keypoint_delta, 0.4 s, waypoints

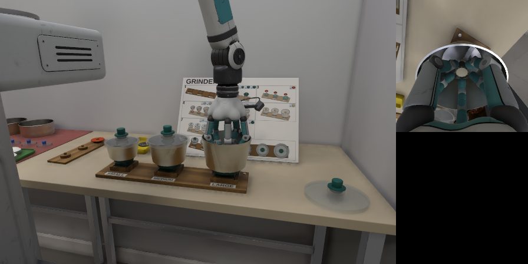R 77 244 684, 0 100 0, -63 0 -78, 33, tips 0 -24 146, 23 -7 146, 15 20 147, -14 20 146, -24 -7 146. Base. Camera 346, 0 27 96, 100 1 0

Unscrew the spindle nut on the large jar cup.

R500505500502501504497501497t500499500i500500500m500500500r501500500l500500500 B500500500
